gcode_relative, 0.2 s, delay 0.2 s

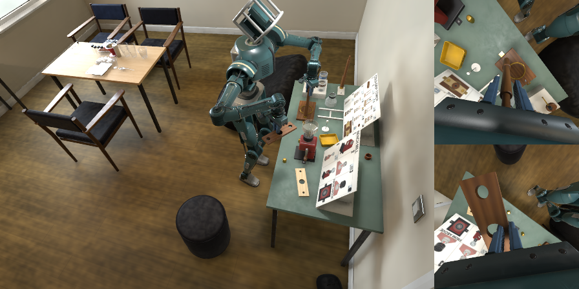R 329 -363 1091, 1 -1 -100, -88 48 -1, 11. L 362 118 989, 0 0 -100, -72 69 0, 30. Base. Camera 684 -1340 2224, -41 51 -76, 86 50 -13

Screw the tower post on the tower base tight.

T1 G91 G1 X0.0 Y0.0 Z0.0 A0.0 B0.0 C0.0 S0.2
T2 G91 G1 X0.0 Y0.0 Z0.0 A0.0 B0.0 C2.1 S30.5
